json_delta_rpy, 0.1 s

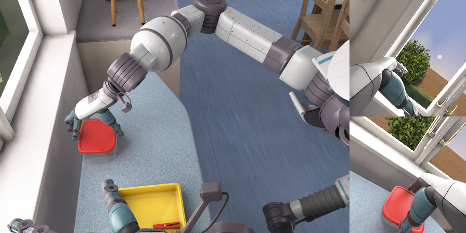R 822 -214 958, 2 -2 -100, 100 -6 2, 119, tips 21 -15 151, 30 126 155, 6 130 154. L 788 200 1243, 60 -76 -26, -80 -56 -22, 119, tips 21 14 152, 30 -130 154, 6 -130 154. Camera 656 443 1671, -9 -70 -71, -99 12 1

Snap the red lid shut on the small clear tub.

{"right": {"position": {"x": -2.5, "y": -0.4, "z": 15.5}, "rotation": {"roll": 0.0, "pitch": -0.3, "yaw": 0.0}}}
